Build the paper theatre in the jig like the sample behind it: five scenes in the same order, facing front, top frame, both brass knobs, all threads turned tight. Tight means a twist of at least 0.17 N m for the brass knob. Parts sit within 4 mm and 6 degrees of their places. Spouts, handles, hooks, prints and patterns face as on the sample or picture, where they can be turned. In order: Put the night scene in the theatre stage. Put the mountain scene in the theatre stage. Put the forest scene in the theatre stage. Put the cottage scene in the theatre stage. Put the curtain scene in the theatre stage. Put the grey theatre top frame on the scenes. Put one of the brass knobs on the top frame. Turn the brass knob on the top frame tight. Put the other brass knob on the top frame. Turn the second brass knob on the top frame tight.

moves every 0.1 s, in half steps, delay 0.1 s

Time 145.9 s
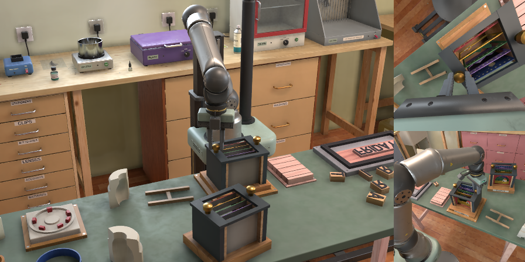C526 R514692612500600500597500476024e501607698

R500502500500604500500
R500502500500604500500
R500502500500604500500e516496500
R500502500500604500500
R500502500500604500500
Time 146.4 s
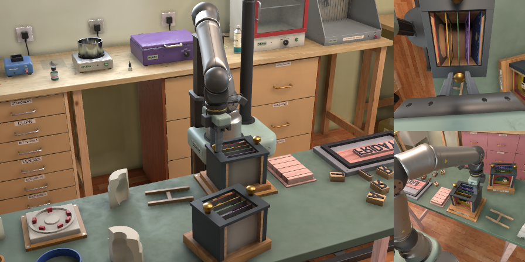C526 R514692612500600500533500405024e508605698

R500502500500604500500
R500502500500604500500
R500502500500604500500e508500500
R500502500500598500500
R500502502500562500500
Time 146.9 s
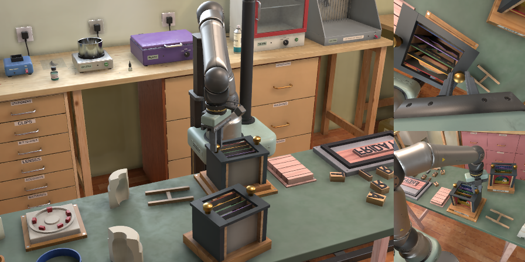C526 R514692612500600500439500421024e512605698

R500502500500522500500
hold
hold
R500502500500526500500
R500502500500546500500
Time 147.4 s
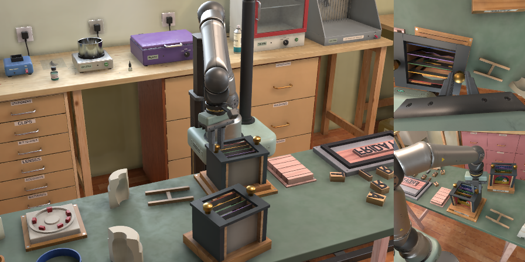C526 R514692612500600500420500440024e513605698

R500502500500534500500
hold
hold
R500502500500502500536
hold
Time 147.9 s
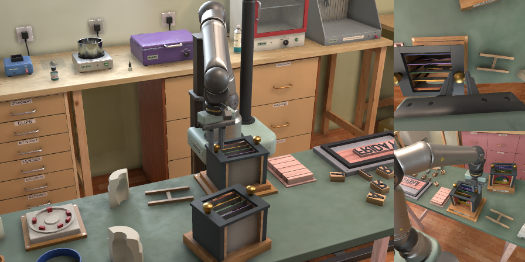C526 R514692612500600500409500458024e514605698

hold
hold
R500496500
R500486500
R500472502
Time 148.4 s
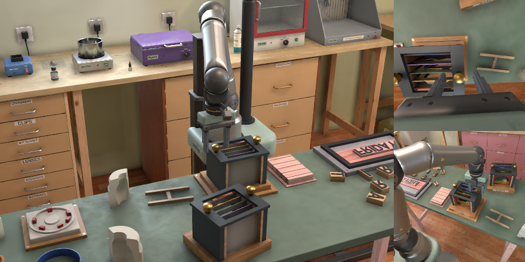C526 R514692612500600500409500459060e514605698

R494454512
R491440524
R487440536
R483450542
R485464534
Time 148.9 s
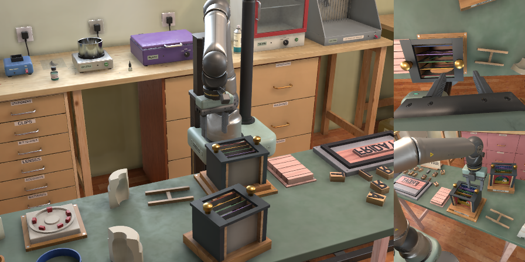C526 R513679617500600500409500459060e519602706

R493476522
R496488510
hold
hold
hold
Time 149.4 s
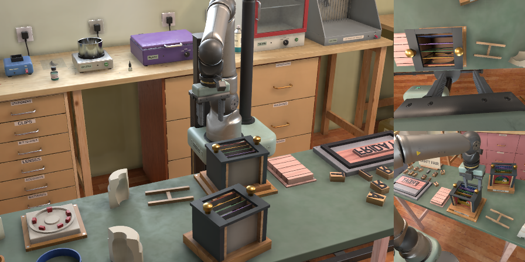C526 R510673622500600500409500459060e523601711

hold
hold
hold
hold
hold
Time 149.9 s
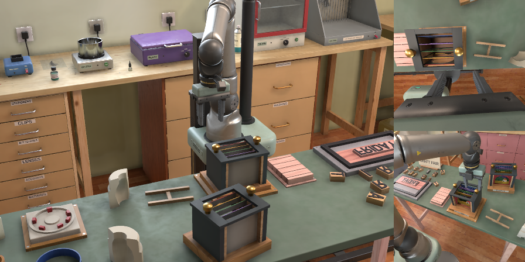C526 R510673622500600500409500459060e523601711

hold
hold
hold
hold
hold
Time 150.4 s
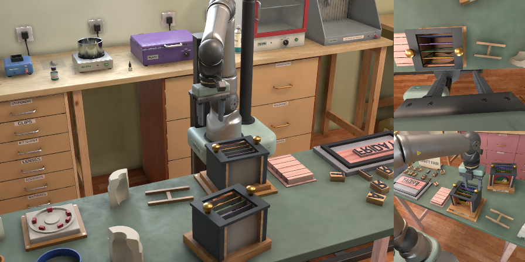C526 R510673622500600500409500459060e523601711

done
